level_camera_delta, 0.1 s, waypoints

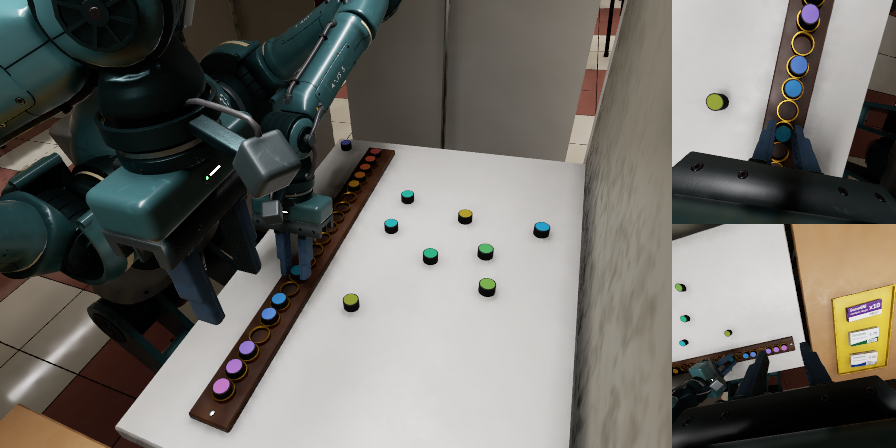R -117 252 249, 0 100 0, -40 0 -92, 44. L -125 497 507, -10 97 -24, -92 0 40, 22. Base. Camera 532, -8 63 77, 99 12 0

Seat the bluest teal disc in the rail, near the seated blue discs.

R500500500500500500500 L500499500500499501493 B500500500
